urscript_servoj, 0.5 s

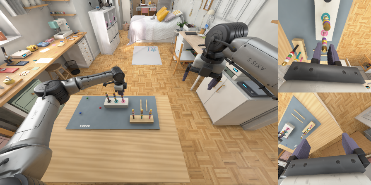R joints 111 5 -97 54 -69 98 -131, 624 -13 431, 0 0 -100, 0 -100 0, 94. L joints 78 59 -83 88 84 -86 -34, 556 406 172, 0 0 -100, 90 44 0, 21. Torso joints 376. Base. Camera 227 41 703, 56 35 -75, 53 -85 0
servoj([1.9442, 0.0872, -1.7010, 0.9421, -1.2130, 1.7123, -2.2853]) # right
rq_move(0) # right
servoj([1.3590, 1.0220, -1.4562, 1.5385, 1.4613, -1.5014, -0.6012]) # left
rq_move(198) # left
set_torso([0.376])
set_base([0.000, 0.000, 0.0000])

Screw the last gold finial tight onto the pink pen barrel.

servoj([1.9433, 0.0882, -1.7014, 0.9444, -1.2135, 1.7112, -2.2841]) # right
servoj([1.3336, 1.0203, -1.4205, 1.5381, 1.4481, -1.5169, 0.5021]) # left
set_base([0.000, 0.000, -0.0001])
